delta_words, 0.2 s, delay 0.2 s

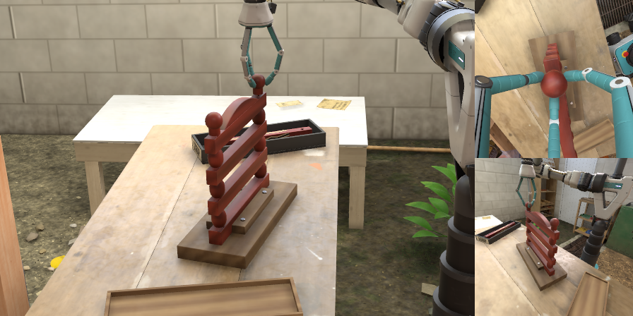R 31 556 1827, 0 100 0, 47 0 -88, 31, tips 0 -22 198, 19 11 199, -18 11 199. Base. Camera 1612, -1 39 92, 100 4 0

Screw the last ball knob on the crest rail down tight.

R up 1 cw 57 close 15t500527490i465480483m533481485 B500500500
